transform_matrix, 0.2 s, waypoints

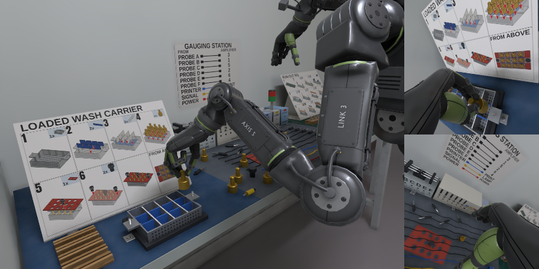R 424 51 363, 0 0 -100, 100 0 0, 96, tips 15 -12 123, 21 106 124, 4 106 125, -13 107 122, -28 104 102. L 262 511 112, 4 5 -100, -50 -86 -6, 4, tips 16 -38 123, 24 -55 124, 6 -60 125, -10 -41 57, -22 -42 51. Base. Camera -326 694 394, 89 -36 -29, -40 -92 -6
right matrix: 0.000 1.000 -0.002 0.424 1.000 0.000 -0.002 0.051 -0.002 -0.002 -1.000 0.363; gripper: 0.096; thumb: 0.015 -0.012 0.123; index: 0.021 0.106 0.124; middle: 0.004 0.106 0.125; ring: -0.013 0.107 0.122; little: -0.028 0.104 0.102
left matrix: 0.865 -0.501 0.036 0.262 -0.503 -0.863 0.048 0.511 0.007 -0.059 -0.998 0.112; gripper: 0.004; thumb: 0.016 -0.038 0.123; index: 0.024 -0.055 0.124; middle: 0.006 -0.060 0.125; ring: -0.010 -0.041 0.057; little: -0.022 -0.042 0.051
base: 0.000 0.000 0.000

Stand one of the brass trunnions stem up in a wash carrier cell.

right matrix: 0.000 1.000 -0.001 0.424 1.000 0.000 -0.001 0.052 -0.001 -0.001 -1.000 0.363
left matrix: 0.871 -0.489 0.038 0.226 -0.491 -0.870 0.055 0.512 0.007 -0.066 -0.998 0.105; gripper: 0.000; thumb: 0.016 -0.050 0.118; index: 0.023 -0.050 0.122; middle: 0.006 -0.051 0.121; ring: -0.010 -0.042 0.056; little: -0.021 -0.042 0.051
